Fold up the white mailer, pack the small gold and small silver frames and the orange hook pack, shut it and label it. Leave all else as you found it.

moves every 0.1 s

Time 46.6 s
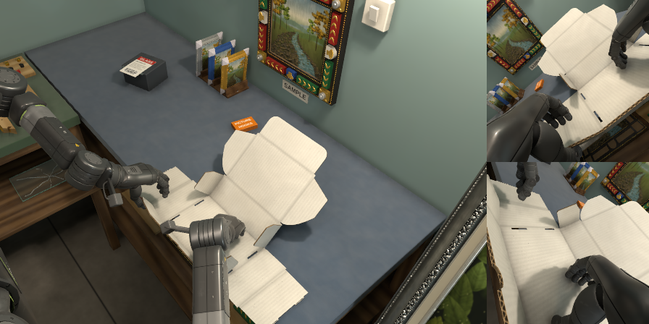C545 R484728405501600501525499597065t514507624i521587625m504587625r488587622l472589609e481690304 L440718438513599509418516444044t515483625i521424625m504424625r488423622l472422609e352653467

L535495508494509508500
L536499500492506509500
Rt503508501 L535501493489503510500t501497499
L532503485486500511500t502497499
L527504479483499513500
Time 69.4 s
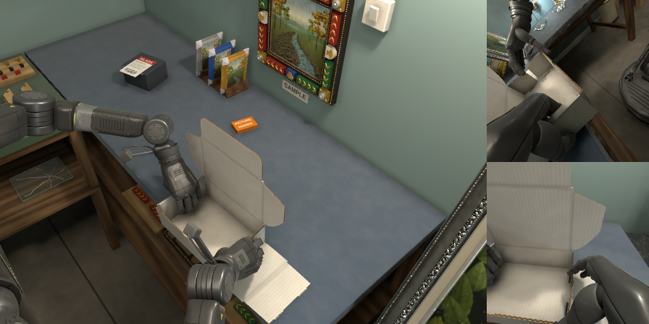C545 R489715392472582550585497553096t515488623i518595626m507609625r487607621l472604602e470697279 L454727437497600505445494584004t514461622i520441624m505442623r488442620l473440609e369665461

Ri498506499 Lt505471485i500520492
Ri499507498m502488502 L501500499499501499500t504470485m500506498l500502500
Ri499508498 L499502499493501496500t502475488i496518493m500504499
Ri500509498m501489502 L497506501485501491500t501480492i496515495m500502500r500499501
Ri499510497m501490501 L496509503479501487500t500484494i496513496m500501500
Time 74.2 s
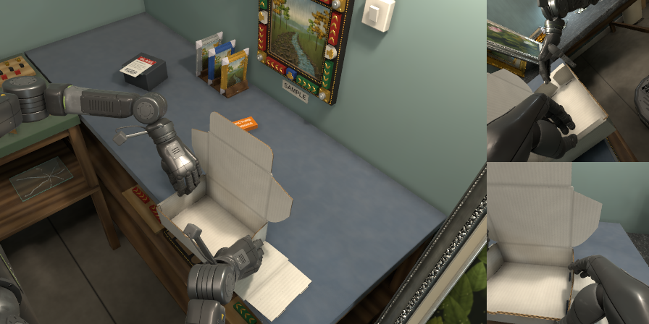C545 R489715392471582550584497554096t515488623i522607624m503608625r487607621l472604602e470697279 L456708436500600500433500574005t515463624i521444625m504444625r487444622l472444610e366657464

L499506498t500496500i500505500m500505500r500505500
Rm501497501 L500508499t500496500i500505500m500505500r500504500
Ri498502499 L500508500t500498500i500503500m500501500r500503500l501501500
R500500500 L499512500t500493497i500503498m500501499r500505500l501503500
Ri498501499m501496500 L499514500r500504500
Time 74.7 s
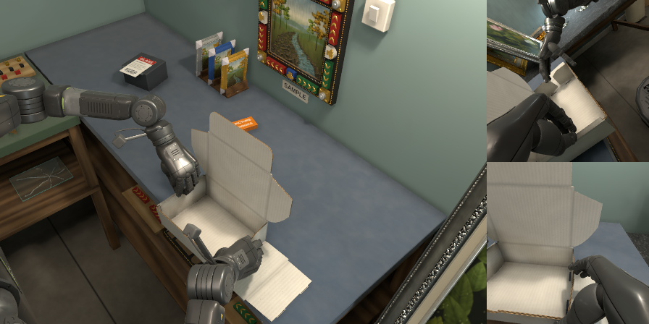C545 R489715392471582550584497554096t515488623i522607624m503608625r487607621l472604602e470697279 L456709436500600500432500573000t516461624i521449625m504449625r487450622l472448610e366658464

Rm502496500 L500515499
Lt500494498i500502499r500498500l500498500
Ri498503499 Lt500493498i500503499r500497500
Lt500492498i500504499m500501499
Lt501491498
Lt501489497i499504498
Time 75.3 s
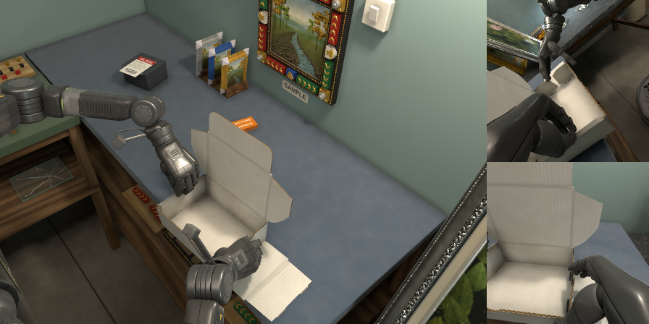C545 R488715392471582550584497554096t515488623i521605624m504606625r487607621l472604602e470697279 L456709436501600501432500573000t516460623i521449625m504450624r487449622l473447610e366658464

Ri498503498m502497501 Lt501488496i499505498m500501500
R503494499 L501513499t501487496
R504483496i498504498 L501511498t501486495i500506498
R513475490498498499500 L501508498i500507497m500501499
R528477482494494496500i501503499m499501500 L501506498t501485494m500502499
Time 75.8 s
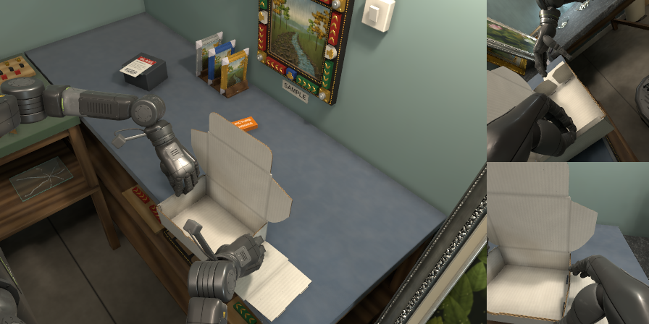C545 R491709389471583548584497555096t515488623i519605624m506604626r487607621l472604602e473695278 L456709436500600501432499573000t515459623i521450625m504451624r487449622l473447610e366658464

R541485480489488492500i502502500m499503500 L502505498t501484494
R546495484484482489500 Lt502484493i499507497m500502499
R545502490481479487500 Lt502483492
R544505493480478486500 Lt502485493r500502500l500502500
R543505494480478485500 Lt502484493i499509496r500500499l500500499
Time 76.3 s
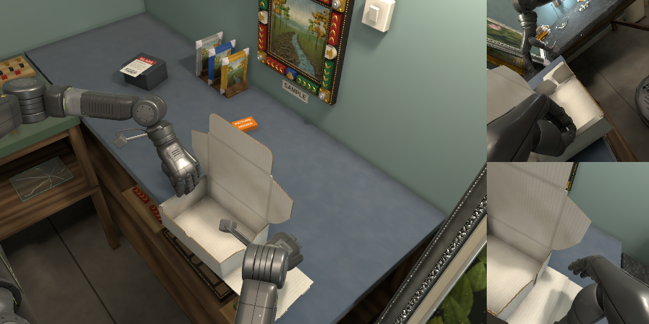C545 R512708381479596515563502578096t515488623i521606624m505606626r487607621l472604602e486680280 L456710436500600501432499574000t515457622i521448625m504451624r487450622l472448610e366658464

R542506494480477485500 Lt502483493i499510496m501503499r500503500l500503499
R538516495482480486500 Lt502482492i499511495
R530533498487485490500 Lt503481492i499512495
R519537500492491494500 Lt503480491m500504498
R508523500 Lt503479490i499513494
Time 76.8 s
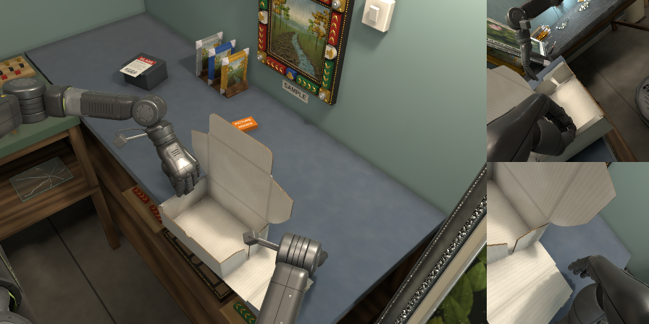C545 R527720379494599489542513590096t515488623i521606624m505606626r487607621l472604602e491676291 L456710436500600500432500574000t515456622i521448625m504451624r487453622l472450609e366658464

R502506500499499498500 Lt503478490i499514494
Lt503477489
Lt503476488i497514493m500505497
R500501500 Lt504476488
R504510502 Lt504476487i498515493m501506497
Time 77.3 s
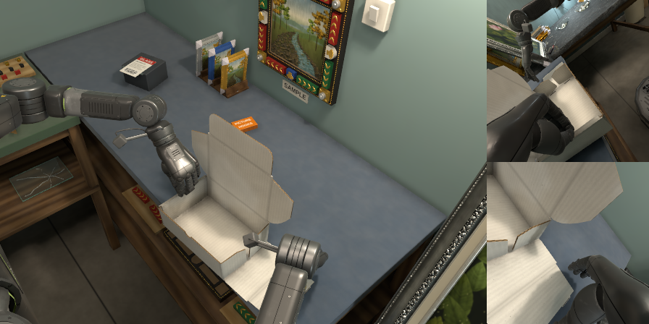C545 R527721379495599489542512590096t515488623i521606624m505606626r487607621l472604602e491676291 L456709436500600500432500574000t514455622i516447625m504450624r487453622l472451609e366658464

R506518503500501500500 Lt505475487i503518492
R504520501 Lt506474486i503519492
R499514497 Lt506473485i501519491m500507496
R493507492500501500500 Lt505472484i498518491m500508496
R489502488500503500500 Li498519491
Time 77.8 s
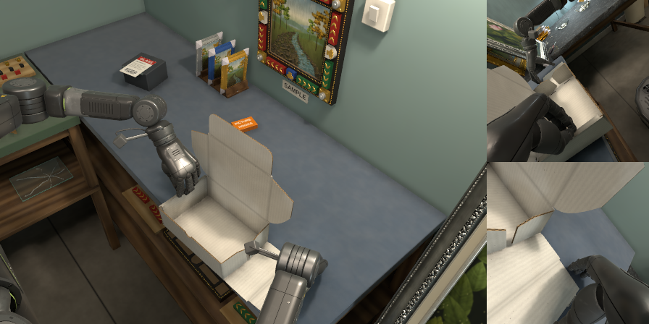C545 R528727378495599489543512589096t515488623i521606624m504609625r487607621l472604602e489679292 L456710436500600500432500574000t514453621i521448625m504450624r487453622l472451609e366658464

R486502485500504500500m500498500 Lt506472483i498520490
R486502484500505501500 L499505499500500500500t506471482m500508495
R486501485499505501500m500497500 Li498521489m500509495
R487501486499505501500i500499501m500495501 Lt506470481i498521489m501509495
R491501490499504501500 Li498521489
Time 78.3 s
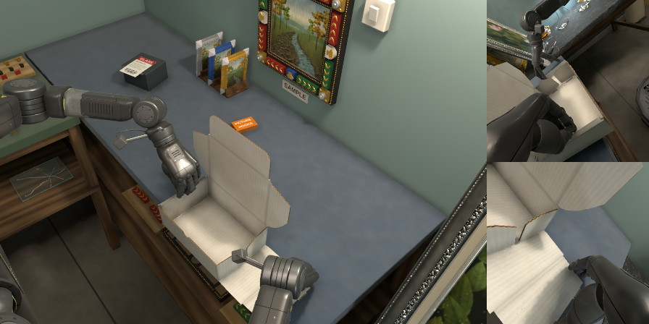C545 R522727372494599491550511586096t515488623i521607624m504609625r487607621l472604602e487680283 L457710436500600500432500574000t514450620i521449625m503451623r487453622l472451609e366658464

R495501494m500495501 L498503500i497522489r500497500l500497500
Ri499499500m500494501
Lm501509496r500497500
Rm500495501
R499501498i500502499m500495501 L499499500500500500500
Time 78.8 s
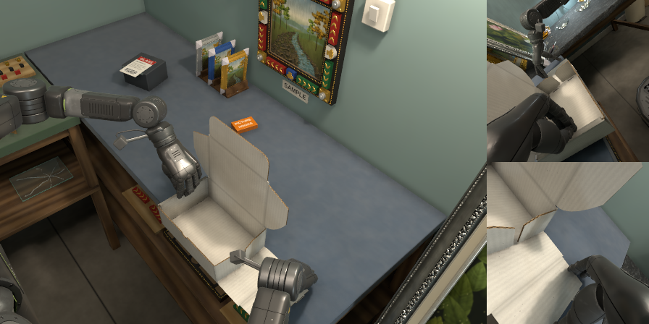C545 R521727372494599491551511585096t515488623i521603625m504606625r487607621l472604602e487680282 L457710436501600500432500574000t515450620i522448625m506450624r487449622l472448609e366658464

Ri500503499m500496501 Lt505474484i497520490m499508496r500504500l500503501
Ri500504499 Lt503479487i498517492m498506497
Ri500505498 L499499499t503482489i498515494m499505498
Lt504485490i501514494m500505498
R497501496 Lt503491493i502510496m500501499r500496500l499497500
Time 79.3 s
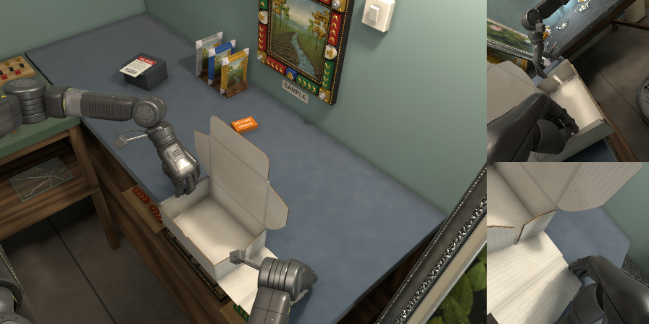C545 R521727372494599491551511585096t515488623i521607624m504606625r487607621l472604602e487680282 L457710436501600500432500574000t515445617i525454624m502451624r487453622l472450610e366658464

R495502494 Lt500514501i499491502m500487502r499485502l498486501
R494502492i500499500 Lt499536507i500472505m500477503r499476501l499474500
R493502492i500499501 Lt499539507i501472504m500476503r500474501l501479500
R494491493499499501500 L502494497500494500500t500528504i500480501m501484500r501485499
R496476495500497501500i500499501m500497501 L506487493499484500500i498491499r501493498l502494499
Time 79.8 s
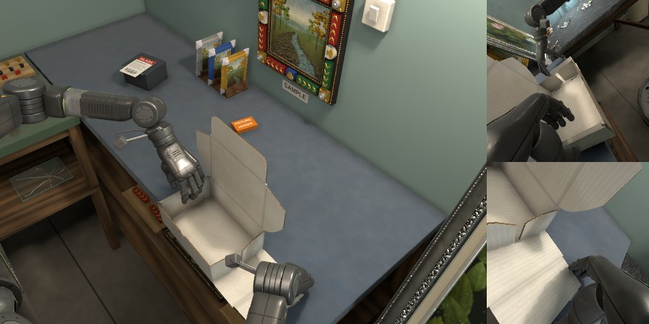C545 R519726369494599490550512586096t515488623i521607624m504604626r487607621l472604602e486679279 L457709435500600500429500570043t513483623i524425627m503425626r487424623l472425610e366658464

R494466495504488503500 L512487488499473499500t501503501i498496499m501497499l501496499
R486468491509477505500m500502500 L516493484499465499500t501500501i498499499
R480476486512469507500m500503499 L518504484500460499500t501499501
R477480484514466508500 L518511486500458500500
R477482484518467506500 L516522491500458500500t500499500
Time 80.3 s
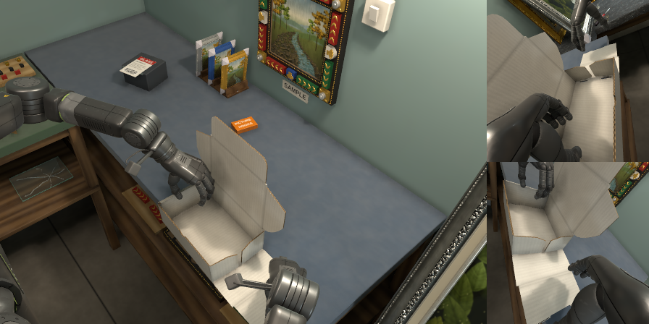C545 R512713365486599503511499599096t515488623i521605624m504606625r487607621l472604602e487673270 L465709429501600500402500519045t514484624i522424626m503424625r487423621l473422609e368657464

R477483484522470503500 L514532497500459501500t501498501i499501499
R476483483526472501500 L509540499500469501500
R476483482528474500500 L504543500500483501500
R477484483529475499500 L499538501e502517492
R477485484528476499500 L498529501
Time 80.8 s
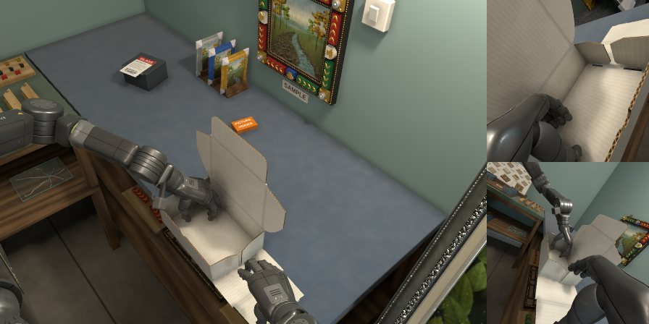C545 R501705358478590537468457585096t515488623i521605624m504606625r487607621l472604602e479674259 L468727428499600500401499484043t515482625i521425625m503424625r487423621l473422609e373669458

R482489488521482499500 L499516501
R490494494511490500500
R497499499503497500500 Lm501500500
R501500502 L497510501i501498500
hold
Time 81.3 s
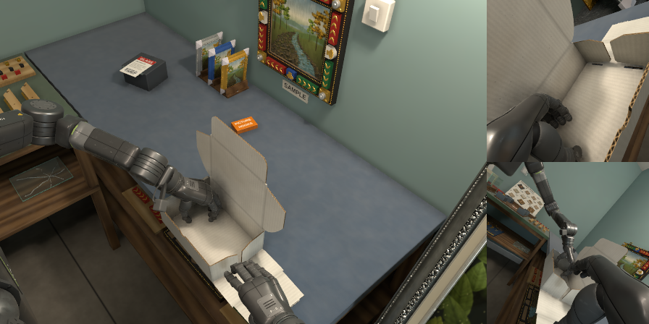C545 R497703356474584547458446573096t515488623i521605624m504606625r487607621l472604602e476678258 L469728428499600500401499484043t515483625i521425625m504424625r487423621l473422609e374669458

R499506502t500504501i500496501m500495500r500495500l500497502 Lt501499500i501498501
R496525503499501501500t500509501i500490501m500490500r500490500l500493504
R493544505499502501500t500511501i500489500m500487500r500487500l500491505 Li500498501
R492555506499503501500t500513500i500492499m500487500r500487500l500491504 Lt500498500
R494553506500503500500t499512500i500492499m500488500r500487500l500490503
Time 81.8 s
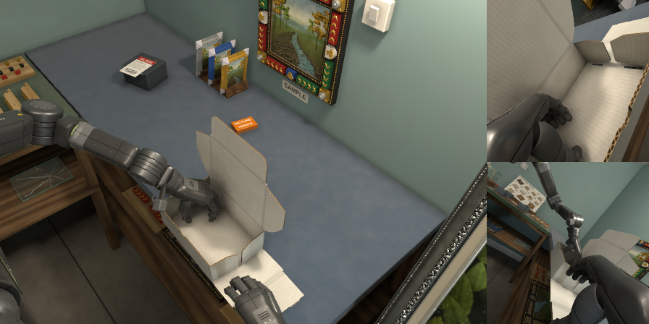C545 R495719357474584547461446574074t516502624i521592625m504591625r487591621l472594608e473683260 L469728428500600500401500484043t515483624i521425625m504424625r487423621l473422609e373670458

R501546507502502501500t499502500i500499500m500499500r500494500l500494502 L497510500500499501500i501497500
R510533510504501502500t500515500i500490500m500495500r500495500l500494501
R520518516t500504500i500496500
R522501519500500499500t500504500i500495500 Lt501498500i500497501
R514477517495500497500t501509499i500494500m500496500r500499500 Lm499500500
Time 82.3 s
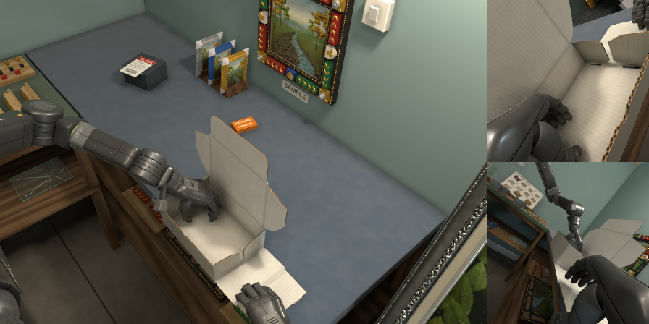C545 R500730362473582550462443573058t516511624i521584625m504584625r488584621l472586609e472692270 L469728428500600500401500483043t514482624i521424625m504424625r487423621l473422609e373670458

R505459514491500495500t500523496i500488499m500494499e520477496
R499450516488500493500t499499500i500501500m500499500 Lt501499500
R499452523487500493500i500505500
R502457532488500493500t497485501 Li501500500
R506462538488500494500t497491500 Lt500502500
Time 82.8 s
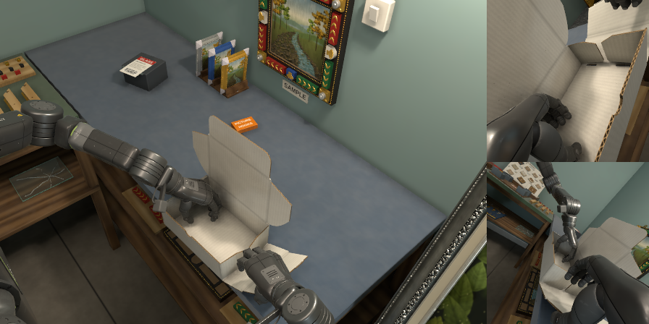C545 R502709373482593533457463582058t517509624i521582625m504582625r488584621l472586609e482681273 L469728428501600500402501483041t517478624i521420626m504424625r487423621l473422609e373670458

R507467543489500494500t496495500m500501500 Li501503500
R505470546489500494500t496499500 Lt498505501i501504500
R497474547490500494500t496502500 Li501505500
R486476544491499495500t496504500 Lt497506501
R470481534493499496500t499505500 Lt497507501i501506500
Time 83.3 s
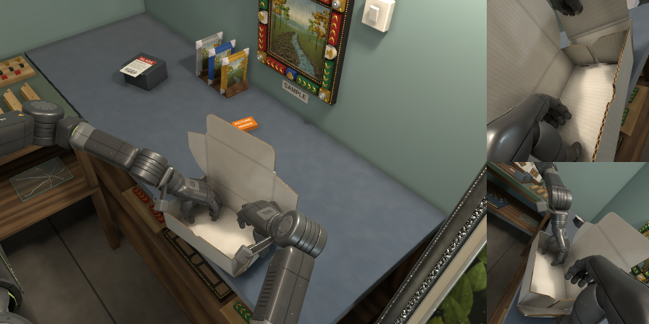C545 R501697393490598517455481587062t513505624i521583625m504583625r488584621l472586609e492674295 L470728429501600500402501483041t517479624i521421626m504424625r487423621l473422609e373670458

R461487523497499498500t500506500 Lt496508501i501507500
R460497510502497501500t501506500 L494510499500501502500
R465506504505494503500t502505500 Lt495508501i501507499
R470511503505493503500
R473511509504495502500t503503500
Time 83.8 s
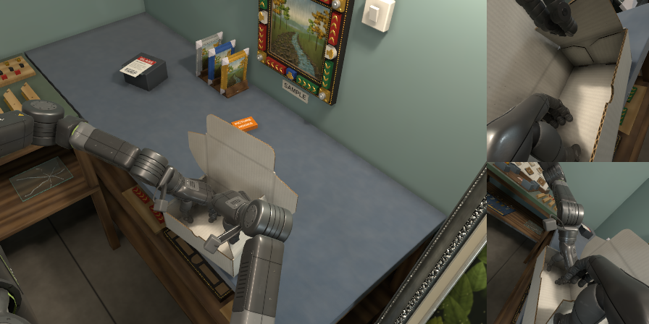C545 R485697398488597519449477583057t512511624i521583625m504583625r488584621l472586609e491677298 L469728428500600500401500483040t514481624i522428625m503424625r487423621l473422609e374670458

R476513516 Lt498508501i499500500
R478516521501499501500t504503500 Li499497501
R482521520t505504500e494508514 Lt499508501i499496501m501500501
R486525517
R489528514t503504500 Lt500507500i500495500
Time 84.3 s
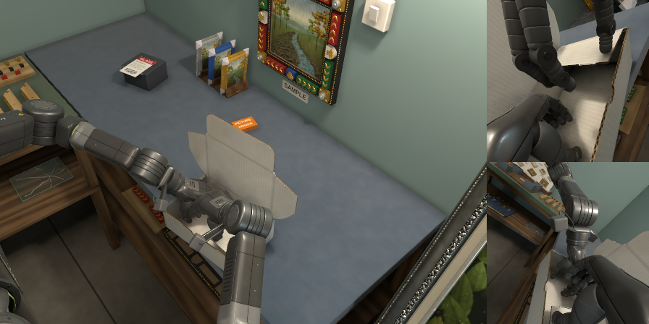C545 R476706406487597520448476582056t516512624i521583625m504583625r488584621l472586609e488682304 L469728428500600500401500483044t514484625i521426625m504424625r487423621l473422609e374670458

R494521509501500501500
R506495497504498503500 Lt500504500i500496500
R521470484507495505500t500500501 Lt501504500
R535461472509491506500t499498500 Lt501495500i500502500m499501500
R541468465510490507500t498497500 Lt502487498i500506499m499503499
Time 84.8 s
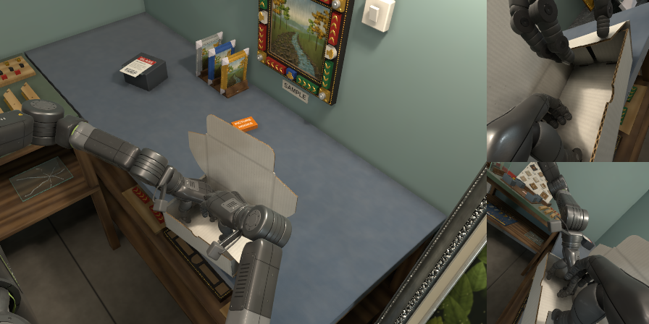C545 R483700401479594527443466575054t517514624i521583625m504583625r488584621l472586609e488682301 L469728428500600500401500484047t514486624i521423625m504424625r487423621l473422609e374670458

R543476458510493508500t498497500 Lt502480497i500510499m500505499
R541484453509497508500t498498500 Lt503479497i500511499
R540491450t498498500 Lt502485498i500509499
R538499450502500502500t499499500 Lt499510502i500500501m500498501r500502500l500502500
R536508453 Lt499516503i500497501m500495501r500500501l500499500
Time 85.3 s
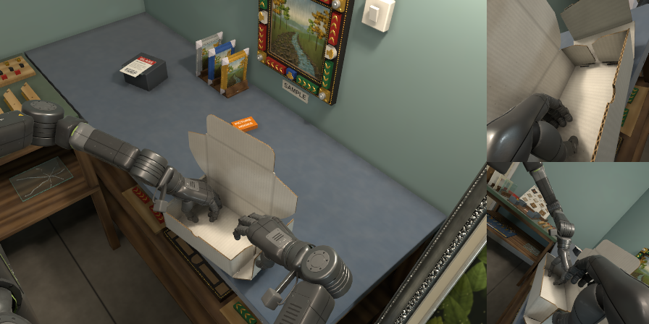C545 R502695378470588536444453568057t515511624i521583625m504583625r488584621l472586609e489679288 L470728428502600500401502483028t516470623i521427625m504428625r487424621l473423609e373670458

R531518459 Li500496501l500499500
R523527470e498499488 Lt499514502r500499500l500499500
R512531484e497503495 Lt499514502i500497501m499497501
R497528503e496507502 Lt499515501
R485519520498500499500 Lt499514501i500496500
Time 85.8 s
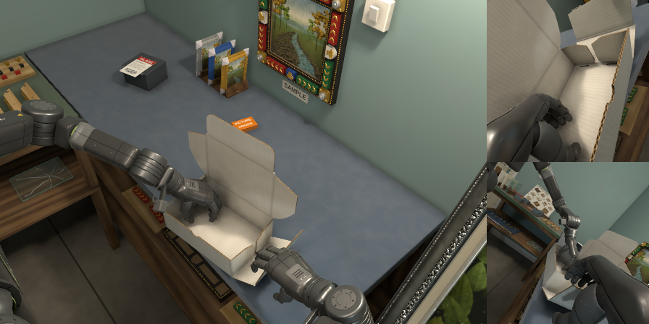C545 R510706368470588536444453568057t515510624i521583625m504583625r488584621l472586609e487679283 L469728428501600500401501483038t515478624i521426625m504424625r487423622l473422609e373670458

R477505530 Lt499513501i500496500m500498500
R476493532 Lt500511501
R475488532
R475490531499500499500
R475494531497500497500
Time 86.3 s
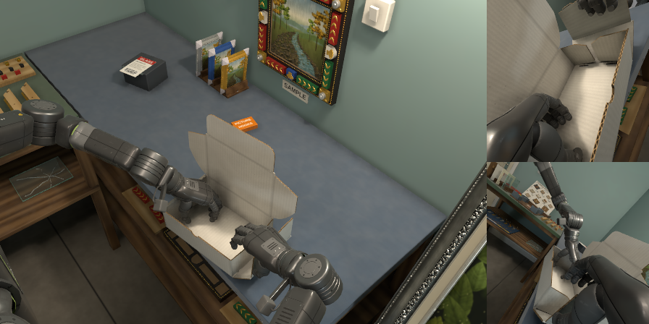C545 R499705382471589534443455569058t515510624i521583625m504583625r488584621l472586609e487682290 L469728428500600500401500483048t515486624i521424625m504423625r487423622l473422609e374670458

R477497530495500495500 Lt500505501
R477499530494500494500t501501500 Lt500503501
R478502528493500494500 Lt500501501
R482512524492500493500 Lt500501500i501499501m500500501
R486523518490500492500e502498516 Lt499500500
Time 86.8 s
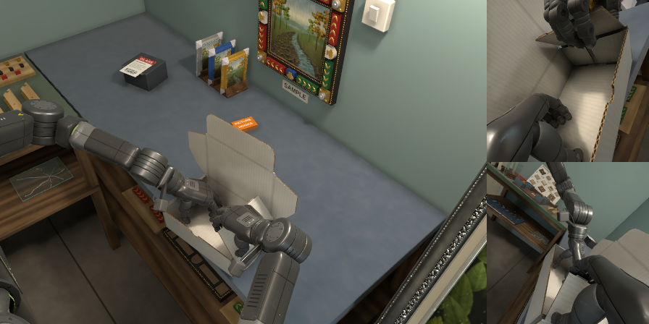C545 R489706395479595524440468573058t516510624i521583625m504583625r488584621l473586609e488682299 L469728428500600500401500483049t515487625i521423625m504423625r487423622l473422609e374670458

R492534510490500492500t499502500 Lt500499500
R496538504491500493500l499497501 Lt500498500m500501500
R498538502t498506501l499496501 Lt500498500i500501500
R503502503500500501500i500501500m500501500l499496501 L503502503500500500500m500502500
R504501502502500503500t497506501 Lt501499500
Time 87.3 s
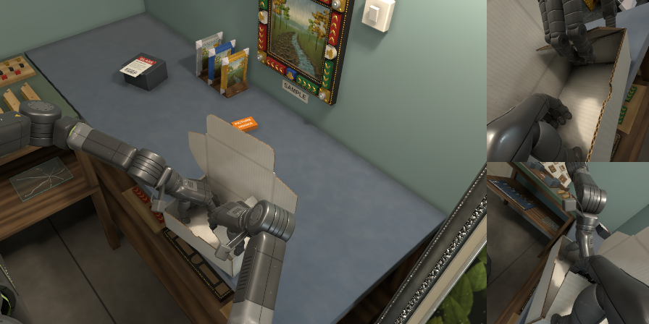C545 R488708397493599511436487576060t516508624i521583625m504583625r488584621l473587609e490678304 L469728428501600500401501483048t515486625i521422626m504424626r487423622l473422609e374670458

Rt497506501l498496501 Li500504499
Rt497506501l498497501 Lt500496499
L498502500500500500500t499495499
Lt499495499m500500499
Rt499503500i500499500r500497500l499499500 Lt499496499i500499500
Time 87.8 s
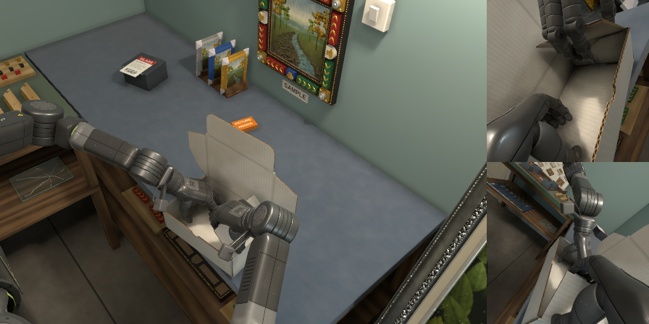C545 R489708398491599514437484576060t515508625i521583625m504584625r488584621l472586609e490679303 L469728429501600500401501483043t515483624i521425625m504424625r487423622l473422609e373670458

R501501502501500502500t500508499i500496500m500498500r500495500l500499500 L499503500t500497500
R502492504502498503500t500507499 L499506501
R506483508505494506500 L499509501
R513478512509488511500t500508500i500497500m500497500r500497500 L499512501
R522479508512486514500t499497500i500504500m500501500r500505500l500501500 L498515501
